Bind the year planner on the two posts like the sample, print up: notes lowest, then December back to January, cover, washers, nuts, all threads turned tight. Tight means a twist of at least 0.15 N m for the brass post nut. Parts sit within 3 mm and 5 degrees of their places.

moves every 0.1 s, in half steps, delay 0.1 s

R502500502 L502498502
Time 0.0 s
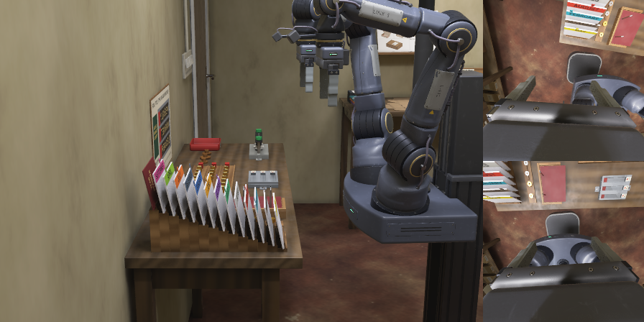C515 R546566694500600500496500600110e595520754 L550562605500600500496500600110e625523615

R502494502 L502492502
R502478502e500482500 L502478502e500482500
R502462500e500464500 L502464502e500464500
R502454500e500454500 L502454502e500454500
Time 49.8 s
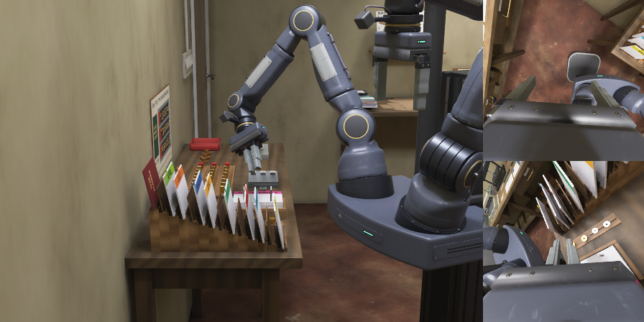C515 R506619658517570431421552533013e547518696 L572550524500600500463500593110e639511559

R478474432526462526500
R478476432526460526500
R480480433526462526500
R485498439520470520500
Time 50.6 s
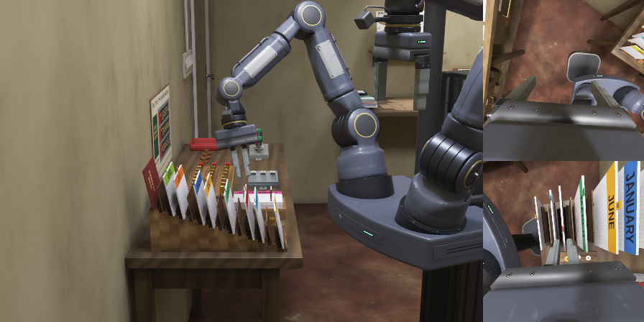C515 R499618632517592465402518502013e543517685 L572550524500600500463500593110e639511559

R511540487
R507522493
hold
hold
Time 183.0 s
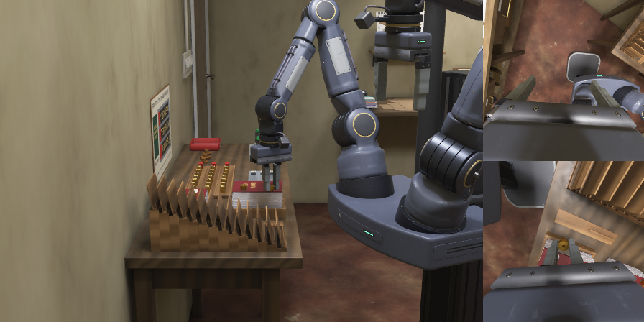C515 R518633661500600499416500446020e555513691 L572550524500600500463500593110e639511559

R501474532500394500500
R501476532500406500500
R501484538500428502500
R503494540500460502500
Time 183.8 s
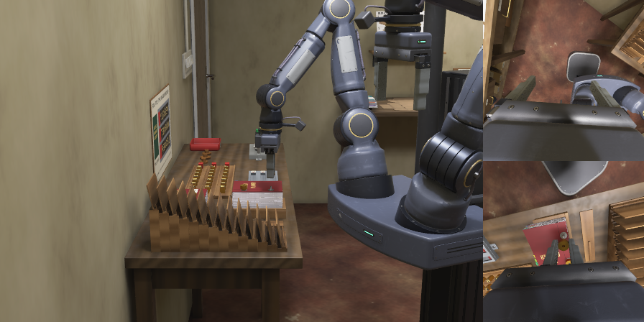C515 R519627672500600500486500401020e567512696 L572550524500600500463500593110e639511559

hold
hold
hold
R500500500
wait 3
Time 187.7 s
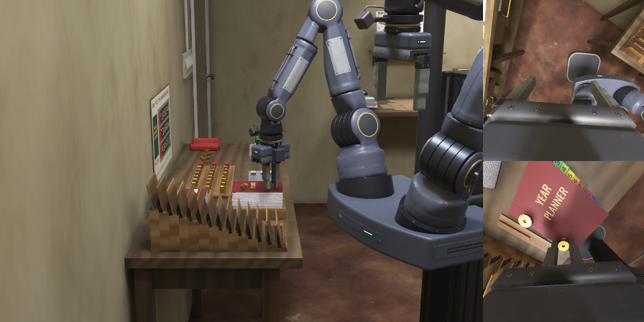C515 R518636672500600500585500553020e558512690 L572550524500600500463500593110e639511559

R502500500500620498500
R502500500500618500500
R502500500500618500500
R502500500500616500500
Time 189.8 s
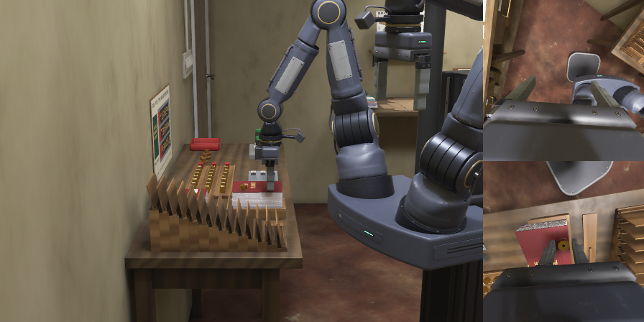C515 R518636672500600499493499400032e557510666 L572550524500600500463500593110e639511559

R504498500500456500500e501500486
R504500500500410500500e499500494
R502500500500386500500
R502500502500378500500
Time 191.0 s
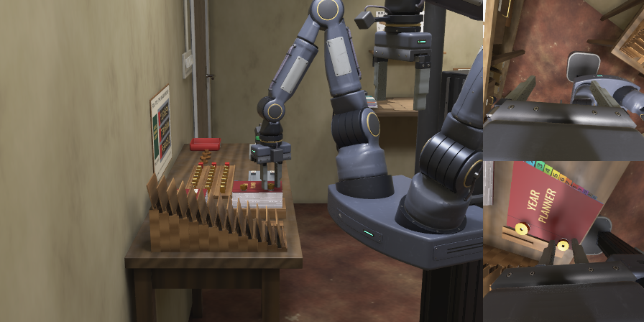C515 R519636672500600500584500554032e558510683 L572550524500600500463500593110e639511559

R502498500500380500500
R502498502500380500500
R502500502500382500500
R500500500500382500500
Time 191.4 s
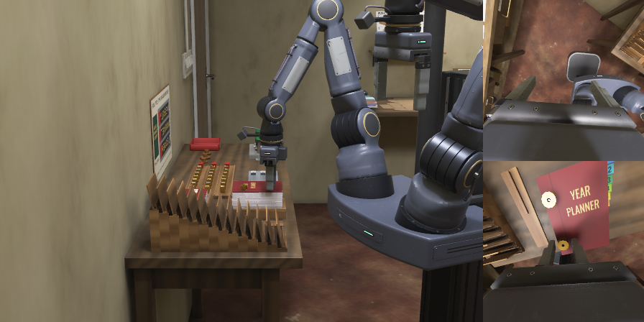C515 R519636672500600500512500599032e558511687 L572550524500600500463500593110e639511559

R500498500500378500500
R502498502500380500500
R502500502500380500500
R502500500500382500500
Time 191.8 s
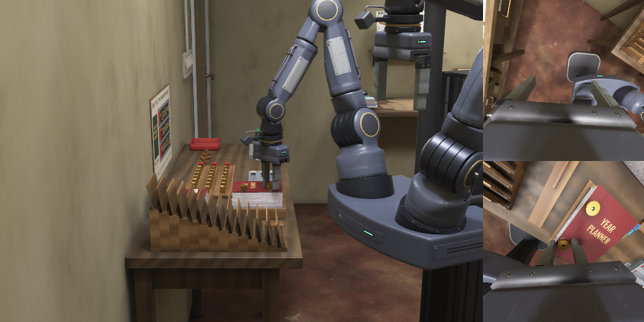C515 R519636672500600500429500571032e558512689 L572550524500600500463500593110e639511559

R500500500500382500500
R500500502500382500500
R500500502500382500500
R502498500498382500500
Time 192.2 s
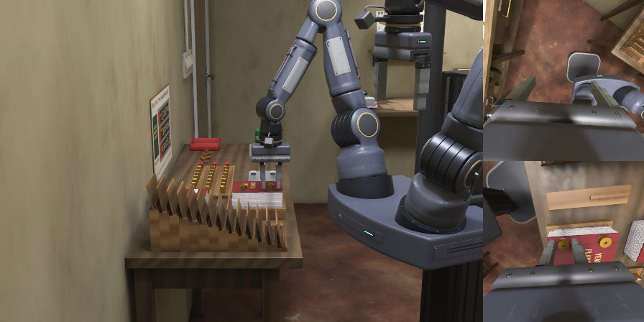C515 R519636672500600500400500491032e558512690 L572550524500600500463500593110e639511559

R502498500498378500500
R502498500500380502500
R500500500500378502500
R500500500500384500468
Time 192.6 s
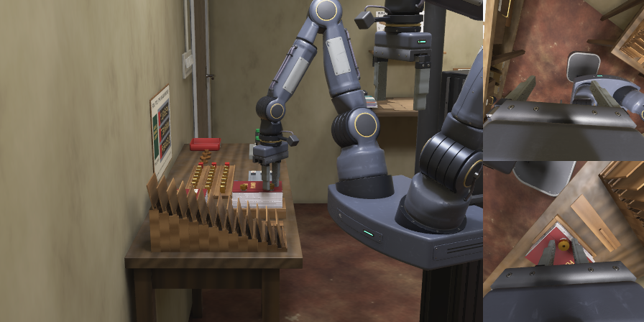C515 R519636672500600500444500417032e558512692 L572550524500600500463500593110e639511559

R502500502500424500500
R502498502
hold
R500498500500500500500
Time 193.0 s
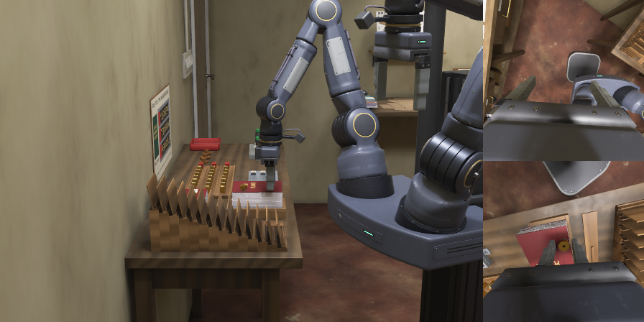C515 R519636672500600500486500401028e558513692 L572550524500600500463500593110e639511559

hold
R502500500500506500500
R502500500500544500500
R502500500500590500500
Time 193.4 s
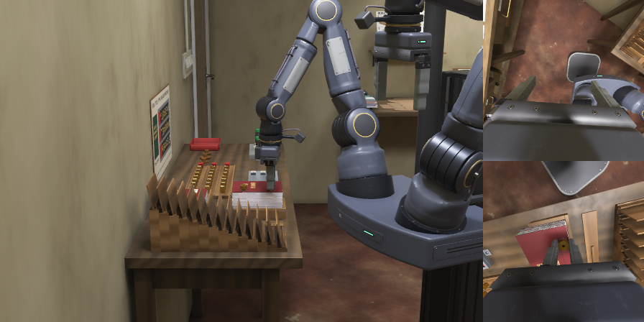C515 R519636672500600500480500402020e558513692 L572550524500600500463500593110e639511559

R502500500500614500500
R502500500500620500500
R502500502500618500500
R502500502500622500500
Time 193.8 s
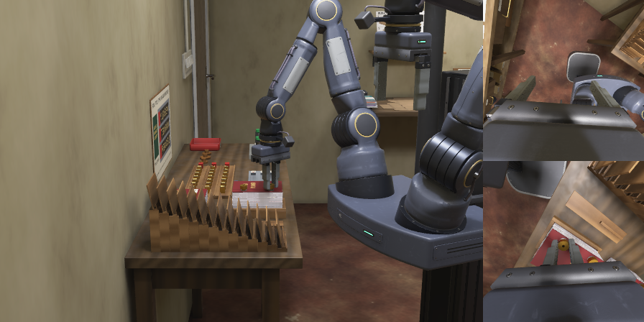C515 R519636672500600500415500447020e558512692 L572550524500600500463500593110e639511559

R502500502500622500500e499496488
R502500502500620500500
R502500502500620500500
R502500500500620500500
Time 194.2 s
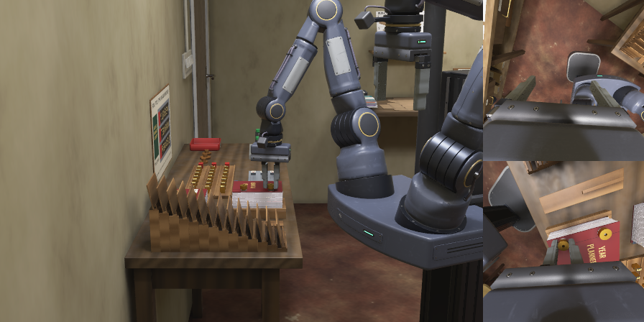C515 R518636672500600500406500533020e558512690 L572550524500600500463500593110e639511559

R502500500500622498500
R504500500500622498500
R504500500500620500500
R504500500500618500500
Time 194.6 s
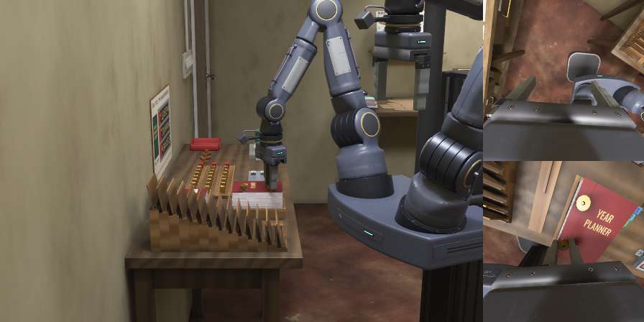C515 R518636672500600500466500594020e558511688 L572550524500600500463500593110e639511559

R504500500500620500500
R504500500500620498500
R504500500500622498500
R502500500500620500500e500496478
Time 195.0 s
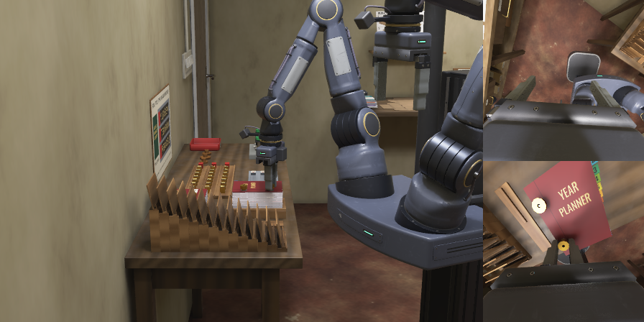C515 R518636672500600500552500585020e558511686 L572550524500600500463500593110e639511559

R502500500500618500500
R502500500500620500500
R502500500500620500500
R502500500500622500500
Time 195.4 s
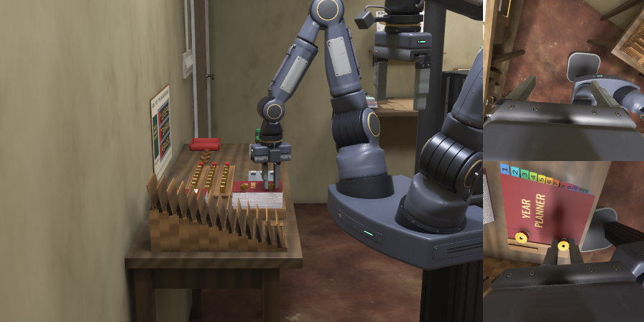C515 R519636672500600500599500514020e558510682 L572550524500600500463500593110e639511559

R502500500500620500500
R502500500500618500500
R502500500500620500500
R502500500500620498500
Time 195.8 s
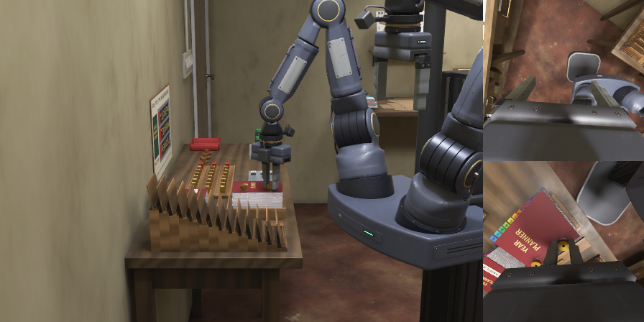C515 R519636672500600500573500432020e558509674 L572550524500600500463500593110e639511559

R502500500500620498500e491504418
R502500500500614500500e489514389
R500500500500574500500
R500500500502526500500e495510460
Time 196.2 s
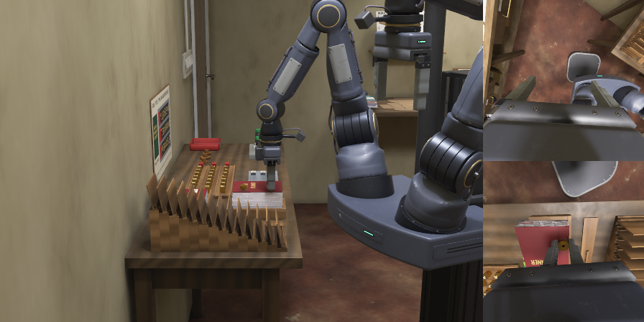C515 R519636672500600499498499400020e556510657 L572550524500600500463500593110e639511559

hold
hold
R500500502500500500512
hold
hold
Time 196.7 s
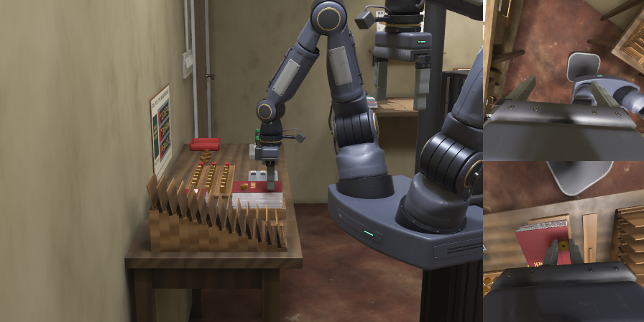C515 R519636672500600500493500400020e556512652 L572550524500600500463500593110e639511559

hold
R502500502500494500500
R502500502500454500500
R502498500500410500500
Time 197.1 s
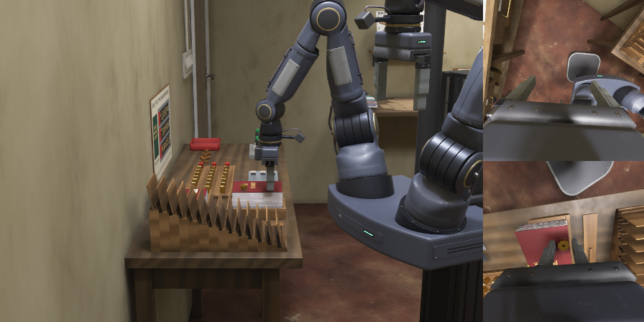C515 R518636672500600500494500400032e555512653 L572550524500600500463500593110e639511559

R502498500500386500500
R502500502500380500500
R502500502498382500500
R502498500498382500500
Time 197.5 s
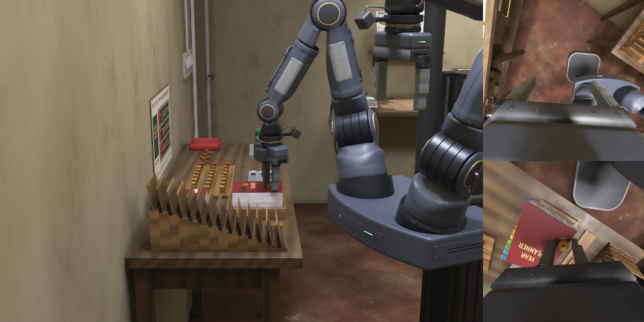C515 R518636672500600500565500424032e557510664 L572550524500600500463500593110e639511559

R502498500500382500500
R502500502500380500500
R502500502500384500500
R502498502498382500500
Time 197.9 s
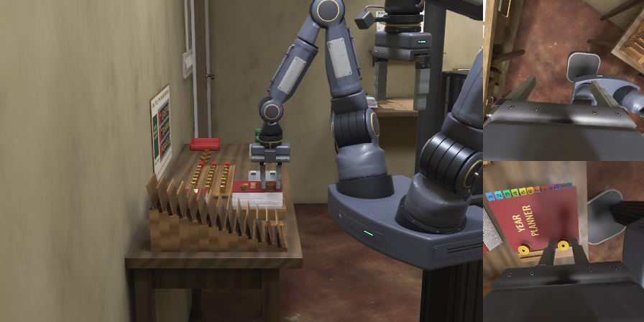C515 R519636672500600500600500502032e557510675 L572550524500600500463500593110e639511559

R502498500498382500500
R502500500500382502500
R502500500500382502500
R502500502500382500500
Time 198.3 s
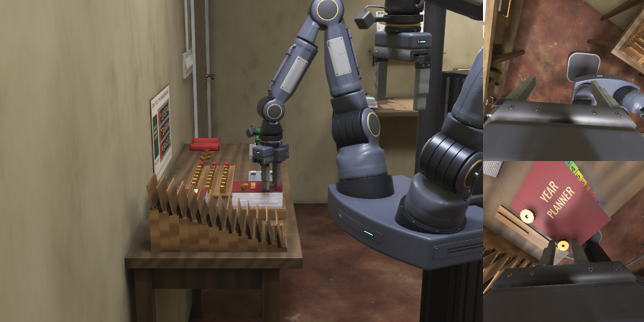C515 R519636672500600500561500579032e558511683 L572550524500600500463500593110e639511559

R500498502500380500500
R500498502500380500500
R502500500500382500500
R502500500500382500500
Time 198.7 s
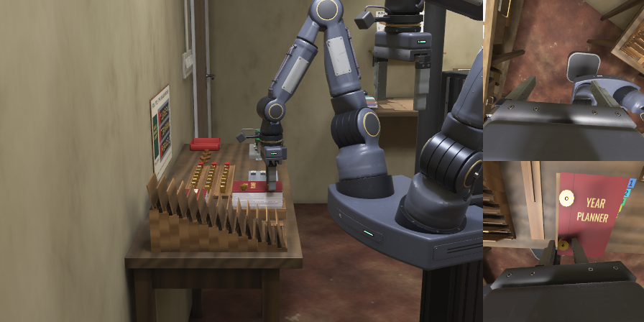C515 R519636672500600500477500597032e558511687 L572550524500600500463500593110e639511559

R502500502500380500500
R500498502500380500500
R500498500500378500500
R500500500500380502500
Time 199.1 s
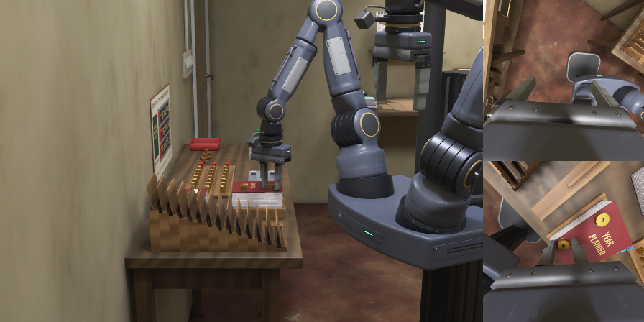C515 R519636672500600500410500544032e558512689 L572550524500600500463500593110e639511559

R502500500498380502500
R502500500500380500500
R502500500500382500500
R500500500500380500500
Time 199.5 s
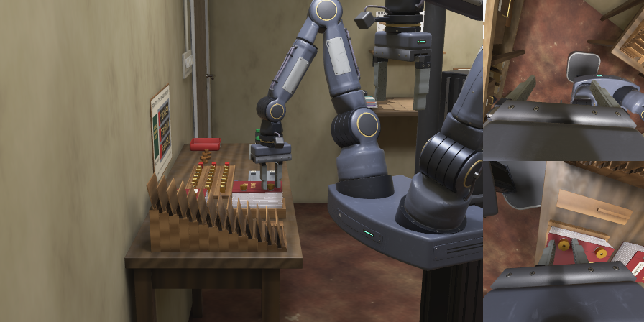C515 R519636672500600500409500459032e558512691 L572550524500600500463500593110e639511559

R500498502500378500500
R502498502500386500468
R502498500500424500500
R502500500500472500500
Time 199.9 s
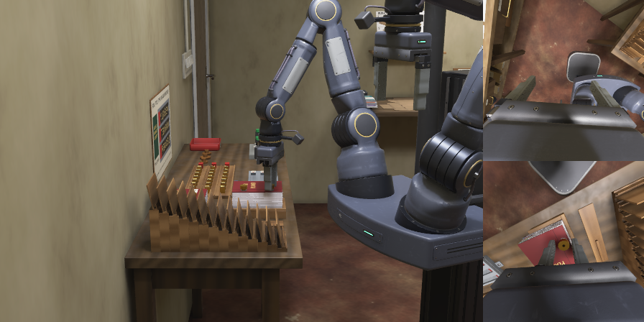C515 R518636672500600500474500404032e557513692 L572550524500600500463500593110e639511559

hold
hold
hold
R502500500498506500500
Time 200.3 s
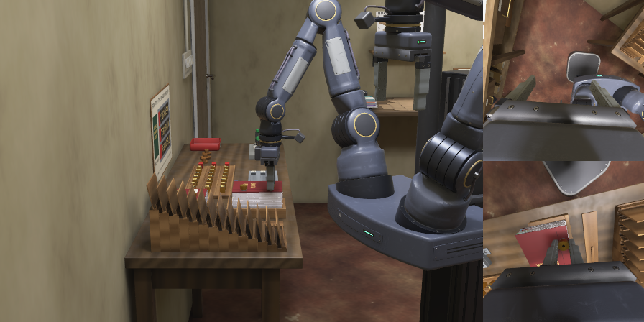C515 R518636672500600500486500401021e557513692 L572550524500600500463500593110e639511559

R502500502500544500500
R502500502500590500500
R502500502500614500500
R502500502500620500500
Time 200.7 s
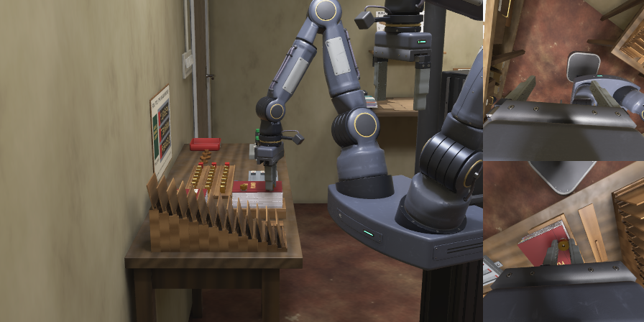C515 R518636672500600500455500411021e557513692 L572550524500600500463500593110e639511559

R502500502500620500500
R502500502500620500500
R502500502500620500500e499496486
R502500502500620500500
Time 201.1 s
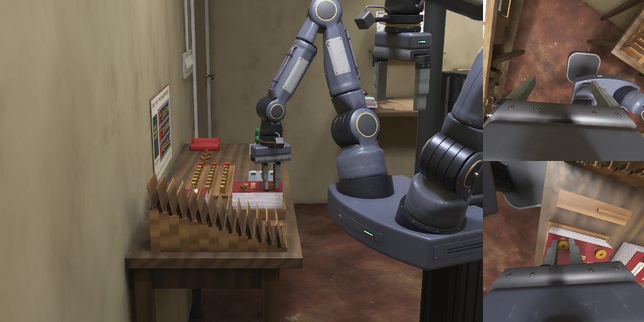C515 R518636672500600500402500478021e558512691 L572550524500600500463500593110e639511559

R502500500500618498500
R502500502500622498500
R502500500500620500500
R502500500500620500500
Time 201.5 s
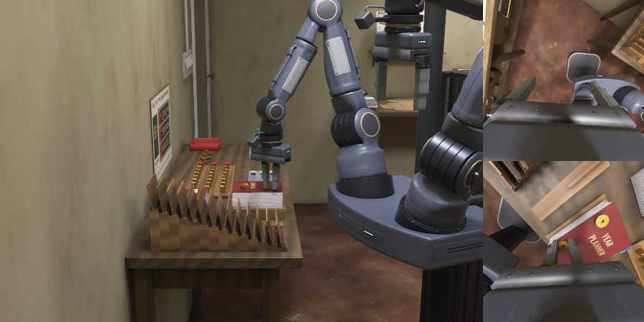C515 R519636672500600500422500562021e557512688 L572550524500600500463500593110e639511559

R502500500500620498500
R502500500500618498500
R502500500500620500500
R502500500500618500500
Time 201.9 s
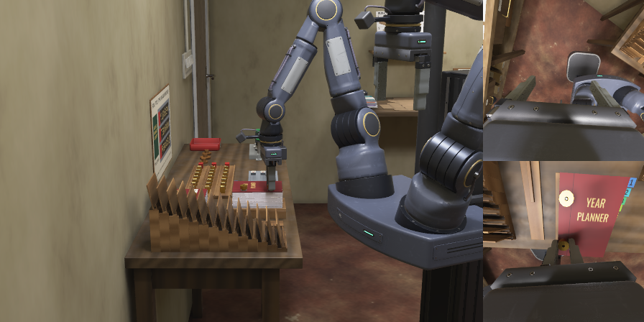C515 R519636672500600500500500600021e557511686 L572550524500600500463500593110e639511559

R502500500500622500500
R502500500500622500500
R502500500500618500500e499496470
R502500500500618500500
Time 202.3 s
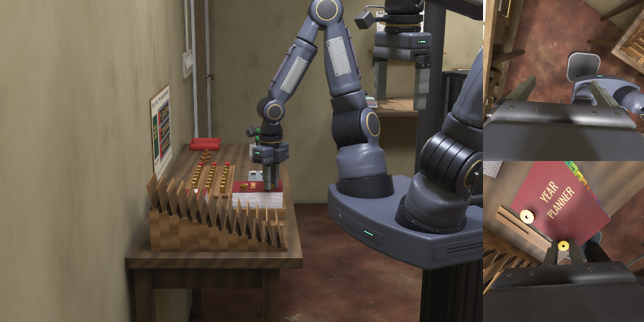C515 R519636672500600500577500563021e557510683 L572550524500600500463500593110e639511559

R502500500500622500500
R502500500500618500500
R502500500500618500500
R502500500500620498500
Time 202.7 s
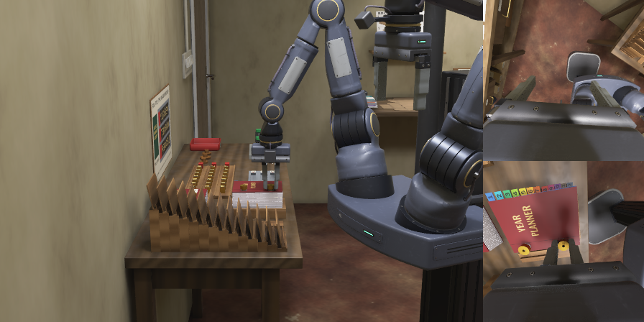C515 R519636672500600500598500481021e557510675 L572550524500600500463500593110e639511559

R502500500500620498500
R502500500500620500500
R502500500500620500500
R502500502500614500500e491514416
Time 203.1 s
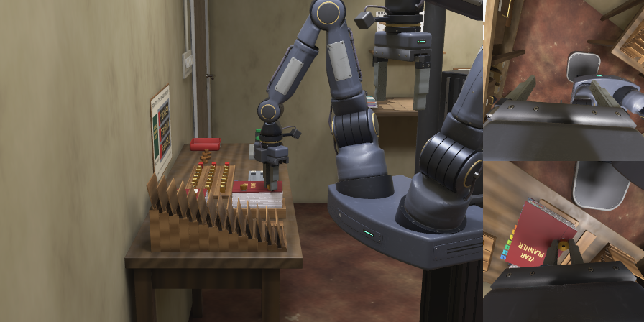C515 R519636672500600500547500412021e556510662 L572550524500600500463500593110e639511559

R502500502500576500500
hold
R500500502500504500500
hold
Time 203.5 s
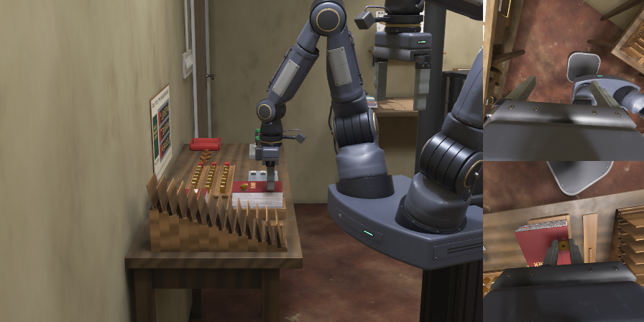C515 R519636672500600499493499400021e555512651 L572550524500600500463500593110e639511559

R500500502500500500511
hold
hold
hold
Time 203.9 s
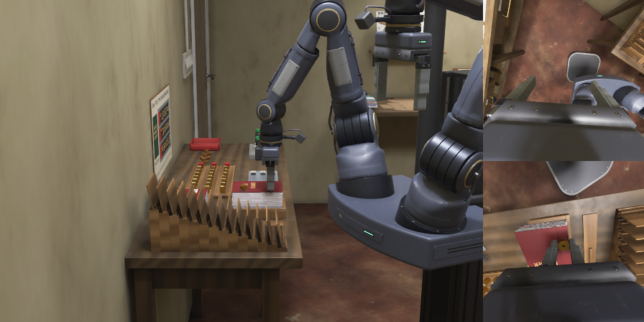C515 R518636672500600500493499400030e555512651 L572550524500600500463500593110e639511559

R502498500500494500500
R504498500500456500500
R504500500500410500500
R502500502500386500500
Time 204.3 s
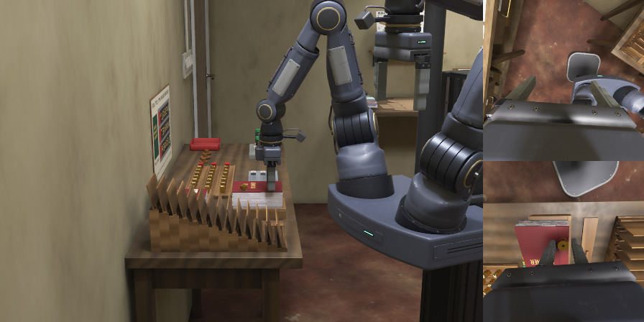C515 R519636672500600500515500401032e556511653 L572550524500600500463500593110e639511559

R500500502500380500500
R500498502500380500500
R502498502500380500500
R502500500500382500500
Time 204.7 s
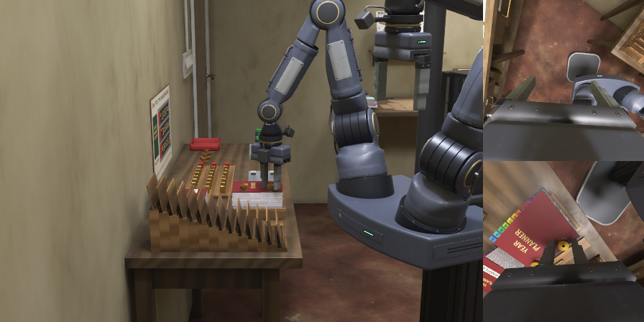C515 R519636672500600500586500449032e556510666 L572550524500600500463500593110e639511559

R502500500500382500500
R502498502500382500500
R502498502498382500500
R502500500498380500500
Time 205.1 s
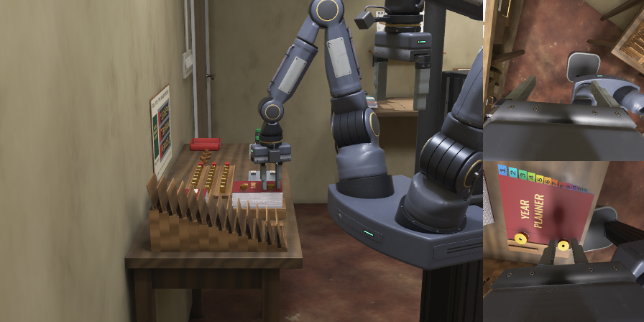C515 R519636672500600500594500535032e557510676 L572550524500600500463500593110e639511559

R502500500500382500500
R502500502500382500500
R502498502500380500500
R500498502500378502500
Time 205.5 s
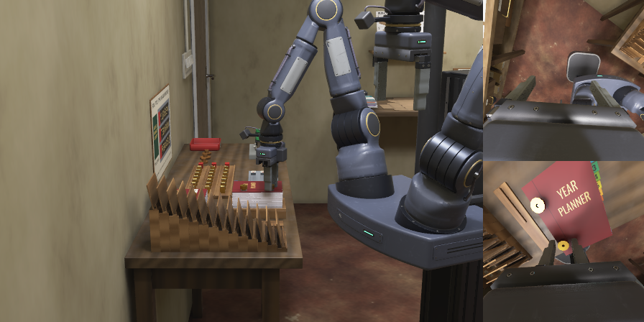C515 R519636672501600500532500595032e557511683 L572550524500600500463500593110e639511559

R500500500500382502500
R502500500500382500500
R502500500500382500500
R500498502500382500500
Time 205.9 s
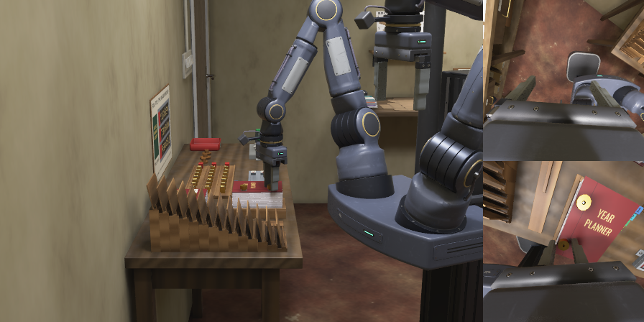C515 R519636672500600500447500585032e557511687 L572550524500600500463500593110e639511559

R502498502500380500500
R502500502500382500500
R502500500500382500500
R500500500500380500500
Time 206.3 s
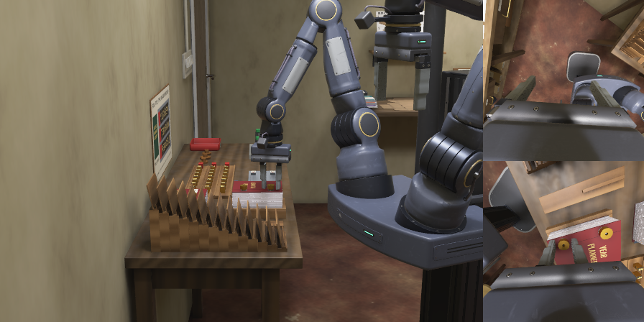C515 R519636672500600500401500513032e557512689 L572550524500600500463500593110e639511559

R500498500500380500500
R500498500500380500500
R500500500498380500500
R502500500498380500500
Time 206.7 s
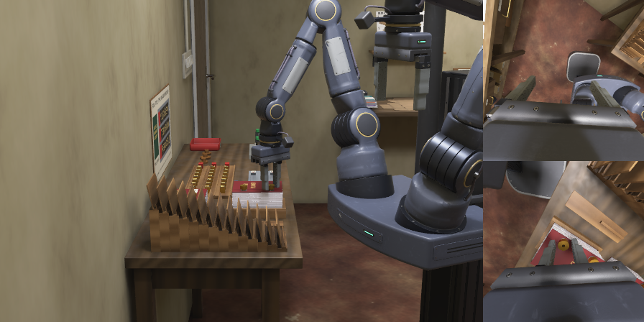C515 R518636672500600500428500431032e557512691 L572550524500600500463500593110e639511559

R502500500500386502468
R502498502500426502500
R502498502500470500500
hold
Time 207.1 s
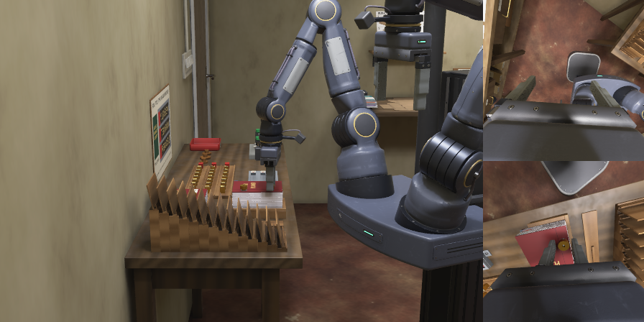C515 R519636672500600500486500401032e557513692 L572550524500600500463500593110e639511559

hold
hold
R502500500500506500500
R502500500500544500500
